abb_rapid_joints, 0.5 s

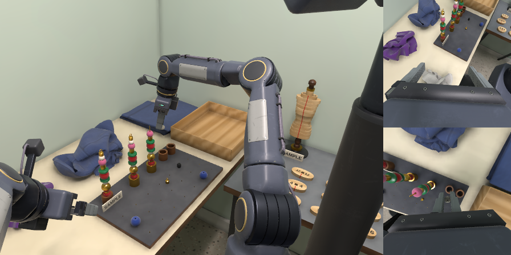R joints 60 36 48 65 -39 74 146, 500 -534 949, 19 5 -98, 29 -96 0, 15. L joints -6 21 23 104 8 39 -56, 441 -32 1028, 18 -63 -76, -96 -27 0, 110. Torso joints 458. Camera 35 284 1489, 33 -80 -51, -91 -40 3
T_ROB_R: MoveAbsJ [60.1,36.2,48.3,64.9,-39.2,73.8,145.6], vmax, fine, tool0;
T_ROB_R: g_MoveTo 14.8;
T_ROB_L: MoveAbsJ [-5.7,20.7,22.7,104.3,8.1,38.7,-55.8], vmax, fine, tool0;
T_ROB_L: g_MoveTo 110.0;
Set_torso [457.7];

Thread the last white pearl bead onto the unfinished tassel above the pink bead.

T_ROB_R: MoveAbsJ [59.1,29.3,52.7,69.6,-36.2,79.9,139.8], vmax, fine, tool0;
T_ROB_R: g_MoveTo 9.4;
